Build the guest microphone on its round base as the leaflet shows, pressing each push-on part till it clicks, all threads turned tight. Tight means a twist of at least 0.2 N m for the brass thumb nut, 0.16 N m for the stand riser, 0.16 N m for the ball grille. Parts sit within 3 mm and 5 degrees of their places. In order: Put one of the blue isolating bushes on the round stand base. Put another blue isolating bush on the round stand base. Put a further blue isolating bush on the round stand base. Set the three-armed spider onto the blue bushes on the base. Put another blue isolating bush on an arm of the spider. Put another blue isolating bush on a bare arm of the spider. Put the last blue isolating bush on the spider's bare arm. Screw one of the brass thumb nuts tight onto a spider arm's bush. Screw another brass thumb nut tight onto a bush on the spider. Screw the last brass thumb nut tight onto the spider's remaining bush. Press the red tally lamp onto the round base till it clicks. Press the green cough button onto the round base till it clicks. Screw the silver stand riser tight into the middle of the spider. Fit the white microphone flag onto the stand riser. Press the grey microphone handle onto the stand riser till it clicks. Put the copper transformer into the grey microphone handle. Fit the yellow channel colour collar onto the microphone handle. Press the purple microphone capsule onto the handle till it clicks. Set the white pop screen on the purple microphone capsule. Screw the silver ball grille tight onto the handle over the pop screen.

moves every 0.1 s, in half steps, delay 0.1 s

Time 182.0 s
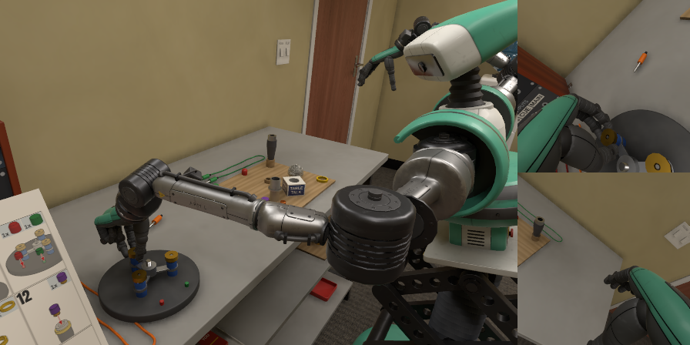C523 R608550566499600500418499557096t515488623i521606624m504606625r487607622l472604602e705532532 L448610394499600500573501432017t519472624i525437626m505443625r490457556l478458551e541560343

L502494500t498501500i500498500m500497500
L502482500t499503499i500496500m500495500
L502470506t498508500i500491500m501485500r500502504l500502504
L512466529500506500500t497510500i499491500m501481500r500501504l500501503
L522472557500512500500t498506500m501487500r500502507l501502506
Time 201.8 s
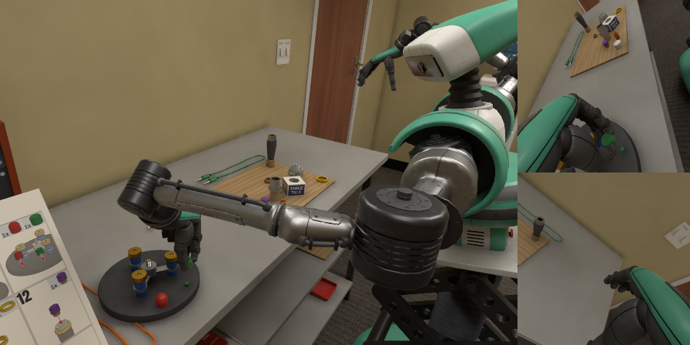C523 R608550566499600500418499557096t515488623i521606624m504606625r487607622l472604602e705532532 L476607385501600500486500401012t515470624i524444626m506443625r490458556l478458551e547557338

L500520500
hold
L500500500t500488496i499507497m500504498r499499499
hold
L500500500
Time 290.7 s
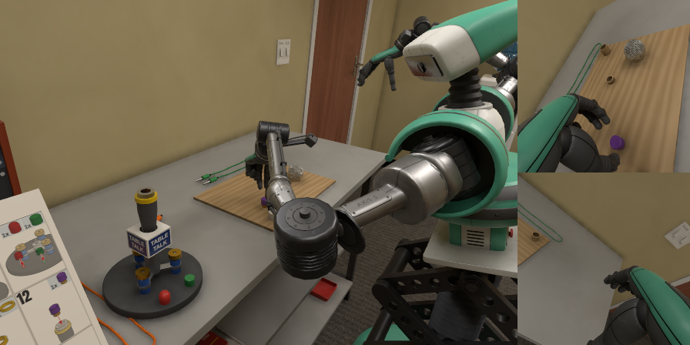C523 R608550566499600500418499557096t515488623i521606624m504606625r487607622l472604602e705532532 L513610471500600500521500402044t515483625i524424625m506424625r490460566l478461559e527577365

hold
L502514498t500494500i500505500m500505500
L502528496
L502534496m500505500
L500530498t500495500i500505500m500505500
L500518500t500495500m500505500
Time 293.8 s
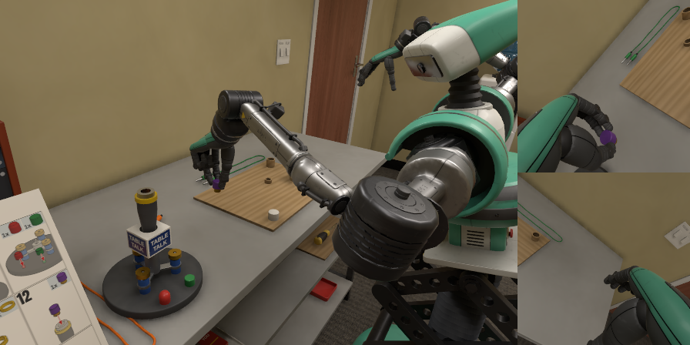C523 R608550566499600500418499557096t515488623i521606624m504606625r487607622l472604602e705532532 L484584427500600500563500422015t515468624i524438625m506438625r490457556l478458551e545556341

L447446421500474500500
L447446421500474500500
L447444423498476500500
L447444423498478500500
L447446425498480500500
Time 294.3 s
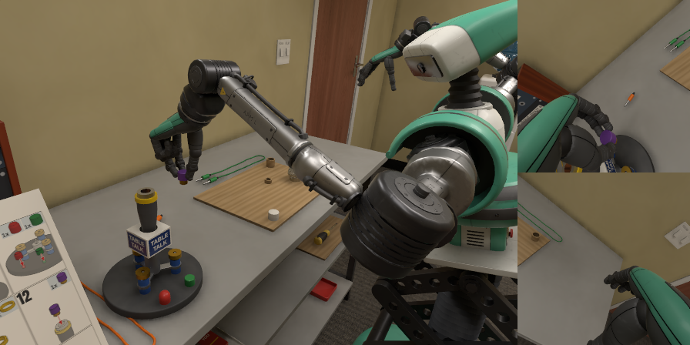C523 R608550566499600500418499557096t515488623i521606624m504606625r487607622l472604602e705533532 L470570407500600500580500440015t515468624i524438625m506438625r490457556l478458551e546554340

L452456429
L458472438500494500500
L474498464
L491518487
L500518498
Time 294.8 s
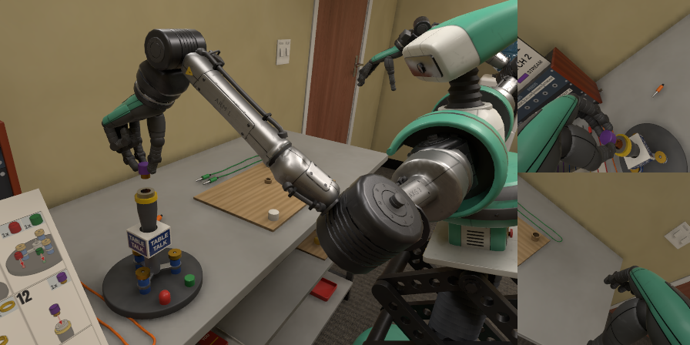C523 R608550566499600500418499557096t515488623i521606624m504606625r487607622l472604602e705533532 L459561390501600501585499448015t515468624i524438625m506438625r490457556l478458551e541557344

hold
Lt500487496
hold
hold
L502504500
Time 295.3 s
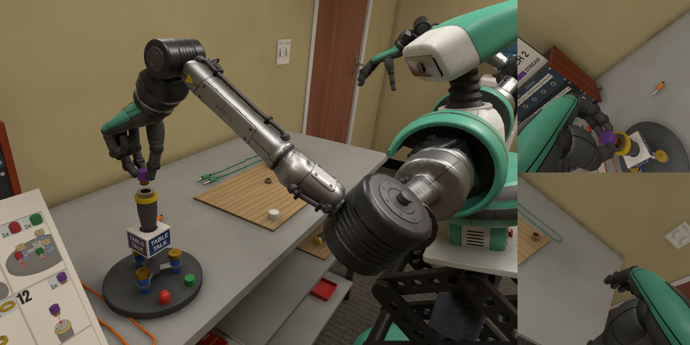C523 R608550566499600500418500557096t515488623i521606624m504606625r487607622l472604602e705532532 L459564390501600500585499448015t515468624i524438625m506438625r490457556l478458551e542556342

L502508500
L500510500
L500512500
L500512500
L500510500
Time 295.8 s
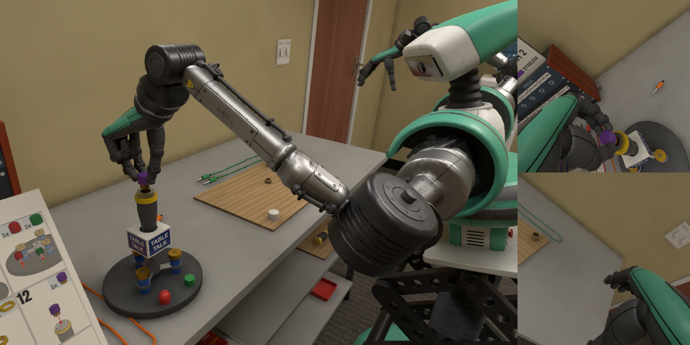C523 R608550566499600500418500557096t515488623i521606624m504606625r487607622l472604602e705532532 L459566390501600500585499448015t515468624i524438625m506438625r490457556l478458551e544556341

L502510500
L502512500
L500512498
L500510498
hold
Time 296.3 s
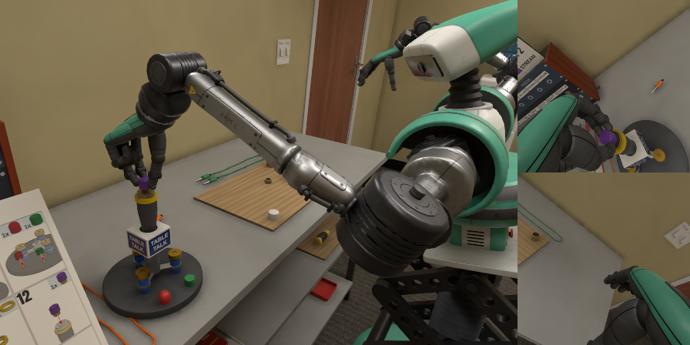C523 R609550566499600500418499557096t515488623i521606624m504606625r487607622l472604602e705532532 L459568390500600500585500448015t515468624i524438625m506438625r490457556l478458551e546554340

L498500500
hold
hold
hold
hold
hold
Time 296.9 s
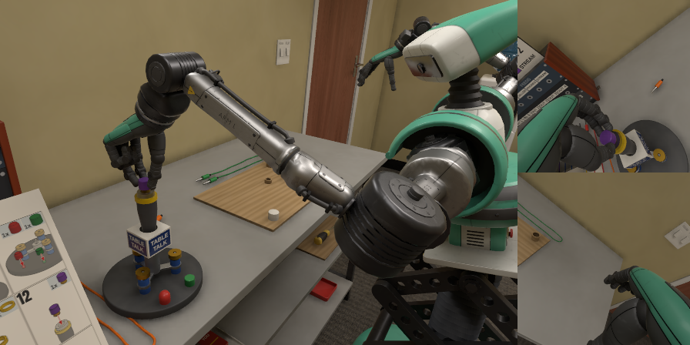C523 R608550566499600500418499557096t515488623i521606624m504606625r487607622l472604602e705533532 L459568390501600500585499448015t515468624i524438625m506438625r490457556l478458551e545555340

L500504498t501484495i499509497m500508498
L500510498t503475490i498513495m500512495r500500501
L500518498t503472488i497514494m499514494
L500530500i497515495
L500538500m499514494
L500542500t504472488i498514495r500500499
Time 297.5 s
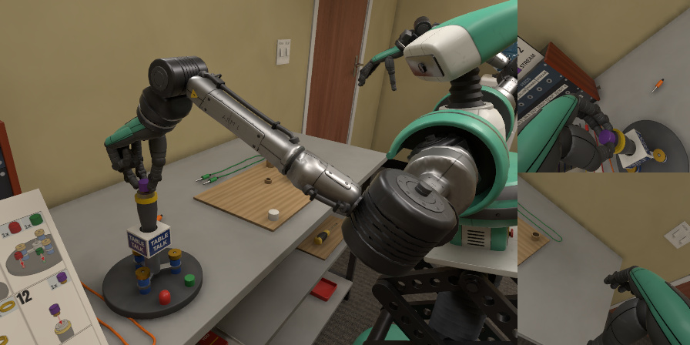C523 R609550566499600500418499557096t515488623i521606624m504606625r487607622l472604602e705532532 L459570390499600500585501448013t515466624i524439625m505438625r490457556l478458551e547554339

L498536500
L498534500
L496522500
L496510500
L496502500
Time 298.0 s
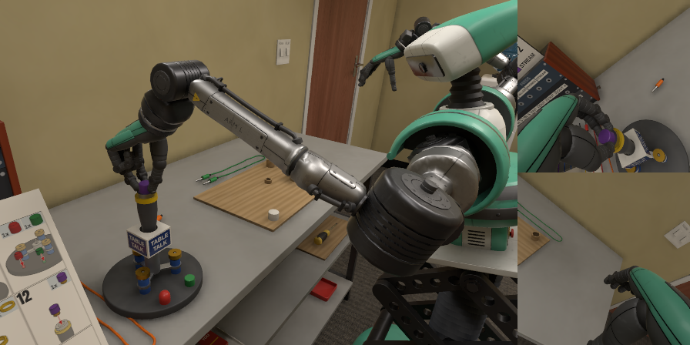C523 R609550566499600500418499557096t515488623i521606624m504606625r487607622l472604602e705532532 L459570390499600500586501448013t515466623i525439625m505438625r490457556l478458551e548553339

L498496500
L500496500
L500496500
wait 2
L500498500t501485495i498507498m500507497
Lt500499500i500500501m500501500
Lt500501500i500499500m500499500
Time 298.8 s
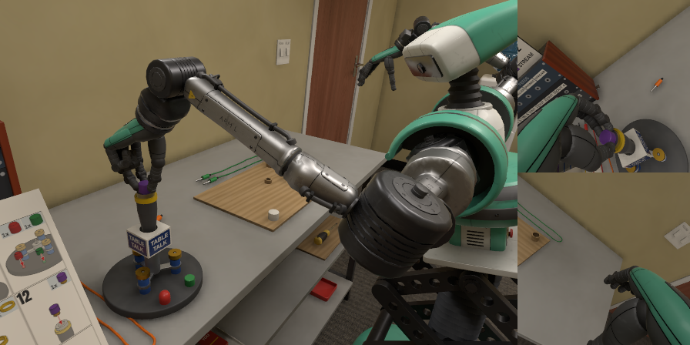C523 R608550566499600500418499557096t515488623i521606624m504606625r487607622l472604602e705533532 L459570390500600500585500448014t515467624i524439625m505438625r490457556l478458551e546554340

L500498500t500501500i500499500m500498500
L500498500t500501499i500498499m500498499
L500494500t500502500i500497500m500497500
L502484502t500509500i500491500m500492500r500502504l501502502
L509476509500504500500t500514500i499487500m500487500l501503503
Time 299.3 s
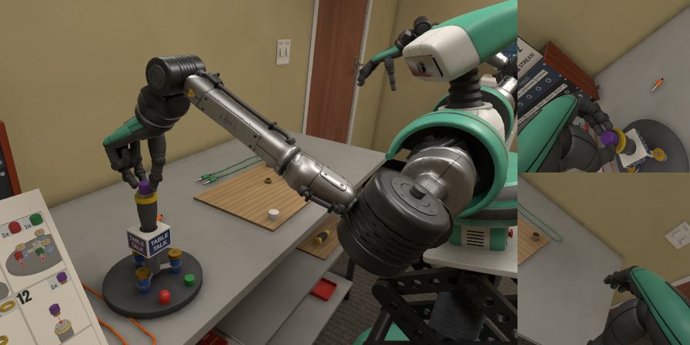C523 R608550566499600500418499557096t515488623i521606624m504606625r487607622l472604602e705532532 L459569390501600500585499448021t515471624i525435625m505434625r490457556l478458551e546554340

L528490534500510500500t500514500i499487500m501487500r500502507l500502505
L548512561498518500500m501492500
L563532574498524500500l500500503
L567538576500528500500r500500502
L567542576502532500500r500500502l501500502
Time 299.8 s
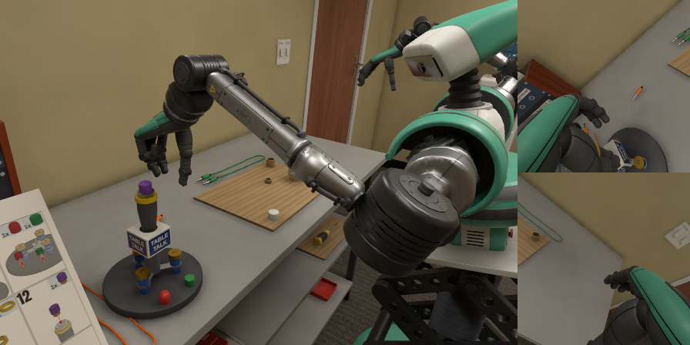C523 R608550566499600500418500557096t515488623i521606624m504606625r487607622l472604602e705532532 L469571403500600499577499437050t515486624i524421625m506421625r490459563l478461557e547553339

L567544576502534498500r500500502
L567544576502534498500r500500502l500500502
L567544574500536500500
L567544574500536500500l500500501
L567544572502538498500
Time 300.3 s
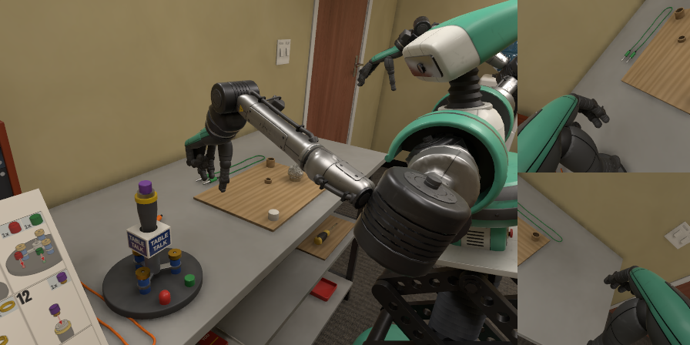C523 R608550566499600500418500557096t515488623i521606624m504606625r487607622l472604602e705532532 L487582422500600499554499416050t515486624i524421625m506421625r490459566l478461559e550552338

L569544572502536498500
L569544572502536500500
L569546572500534500500
L568546570500534500500
L566550568500532500500
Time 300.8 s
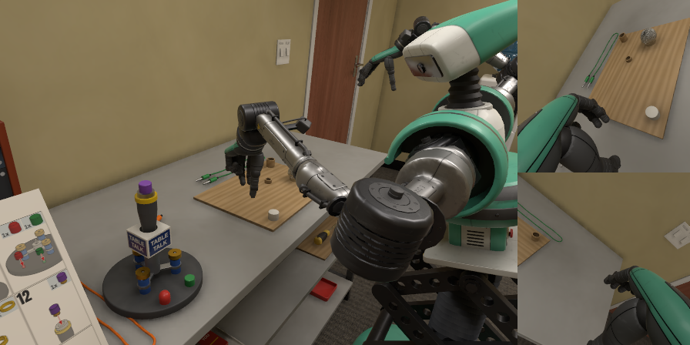C523 R608550566499600500418499557096t515488623i521606624m504606625r487607622l472604602e705532532 L505594441500600499525499403050t515486624i524421625m506421625r490459566l479461559e544557341

L564554564502528500500
L555558555502522498500
L545560541500518498500
L523550523500512500500e489516515
L508536507
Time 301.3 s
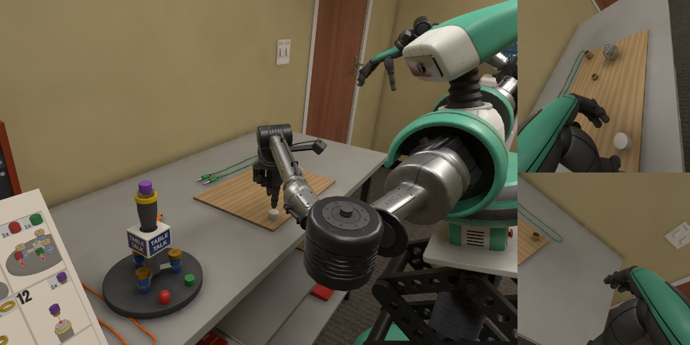C523 R608550566499600500418500557096t515488623i521606624m504606625r487607622l472604602e705532532 L519609455501600499503498400050t515486624i524421625m506421625r490459566l479461559e536568350

L500518500
hold
hold
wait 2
L500514498t500497500i500503500m500503500
L500528496t500495500i500505500m500505500
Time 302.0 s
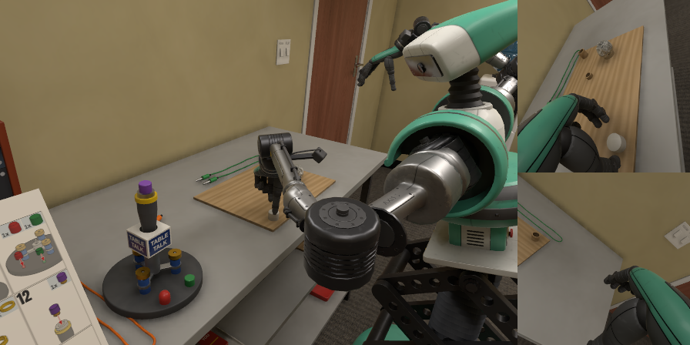C523 R608550566499600500418500557096t515488623i521606624m504606625r487607622l472604602e705532532 L519612455500600499502499400050t515486624i524421625m506421625r490459566l479461559e535568350

L500534498t500495500i500505500
L500528498t500496500i500505500m500505500
L500518500t500496500i500505500m500505500
Li500505500m500505500
Lt500496500i500505500m500505500
